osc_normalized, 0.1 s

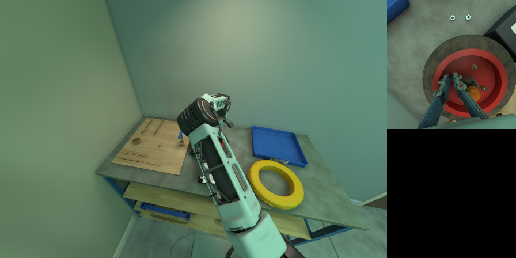R 623 119 987, 1 0 -100, -92 40 -1, 12. Base. Camera 3 151 1593, 74 14 -65, 19 -98 0

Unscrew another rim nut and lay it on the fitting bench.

[0.000, 0.000, 0.000, -0.003, -0.001, 0.331, 1.00, 0.000, 0.000, 0.000]
